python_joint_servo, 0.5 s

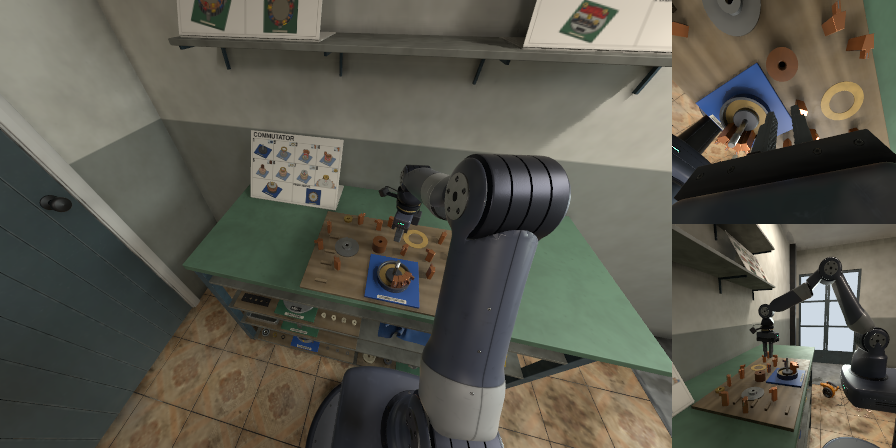R joints -8 38 77 0 65 112, 547 74 128, -1 0 -100, 97 -23 -1, 22. Torso joints 513. Base. Camera 20 171 690, 68 15 -72, 22 -98 0
arm.servo_j([-0.148, 0.667, 1.348, 0.004, 1.131, 1.947])
arm.gripper.move(0.022)
torso.move(0.513)
base.move(0.000, 0.000, 0.000)

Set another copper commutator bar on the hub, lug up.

arm.servo_j([-0.119, 0.975, 0.874, -0.003, 1.291, 2.079])
